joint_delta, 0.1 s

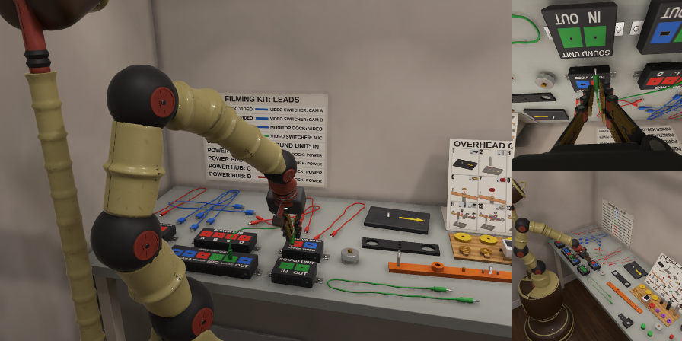R joints 16 -25 31 121 25 28 -42, 480 -74 916, 49 6 -87, -12 99 0, 11. Torso joints 20. Base. Camera -564 -446 1489, 86 40 -33, 41 -91 -4

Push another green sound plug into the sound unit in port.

R498502512502512485488497 B500500500
